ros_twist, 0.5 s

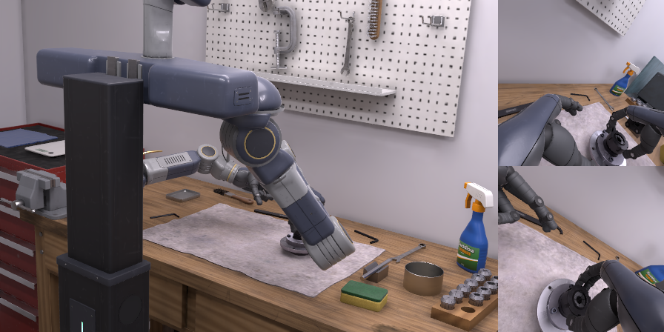R 485 -102 80, 0 1 -100, 97 -23 0, 43, tips 15 17 125, 24 75 126, 6 75 125, -10 41 57, -22 41 51. L 524 20 118, -27 -84 -47, -95 30 0, 93, tips 15 7 124, 24 -101 125, 7 -101 125, -10 -40 66, -22 -39 59. Base. Camera -932 -956 677, 78 57 -26, 60 -80 4

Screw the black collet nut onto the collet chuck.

right_twist: {linear: {x: 0.001, y: 0.003, z: 0.001}, angular: {x: 0.00, y: -0.01, z: -0.95}}
right_gripper: {position: 0.053}
right_thumb: {thumb_x: -0.003, thumb_y: -0.039, thumb_z: 0.004}
right_index: {index_x: 0.002, index_y: 0.025, index_z: 0.002}
right_middle: {middle_x: 0.000, middle_y: 0.025, middle_z: 0.003}
right_ring: {ring_x: 0.003, ring_y: -0.003, ring_z: 0.002}
right_little: {little_x: 0.000, little_y: 0.000, little_z: 0.000}
left_twist: {linear: {x: 0.001, y: 0.002, z: -0.001}, angular: {x: 0.00, y: 0.00, z: 0.00}}
left_gripper: {position: 0.093}
left_thumb: {thumb_x: 0.000, thumb_y: 0.000, thumb_z: 0.000}
left_index: {index_x: 0.000, index_y: 0.000, index_z: 0.000}
left_middle: {middle_x: 0.000, middle_y: 0.000, middle_z: 0.000}
left_ring: {ring_x: 0.000, ring_y: 0.000, ring_z: 0.000}
left_little: {little_x: 0.000, little_y: 0.000, little_z: 0.000}
cmd_vel: {linear: {x: 0.000, y: 0.000}, angular: {z: 0.000}}
